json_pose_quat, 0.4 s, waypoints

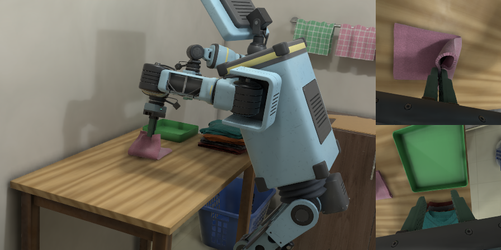R 504 -344 983, 1 17 -98, -1 -98 -17, 46. L 508 3 886, 0 27 -96, 1 96 27, 5. Base. Camera -375 1755 1461, 37 -89 -26, -91 -40 8
{"right": {"position": [0.504, -0.344, 0.983], "rotation": [0.087, -0.996, 0.004, -0.003], "gripper": 0.046}, "left": {"position": [0.508, 0.003, 0.886], "rotation": [0.000, -0.007, -0.991, -0.134], "gripper": 0.005}, "base": [0.000, 0.000, 0.000]}

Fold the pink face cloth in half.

{"right": {"position": [0.504, -0.343, 0.983]}, "left": {"position": [0.508, -0.018, 0.873], "rotation": [0.002, -0.010, -0.986, -0.165], "gripper": 0.000}}
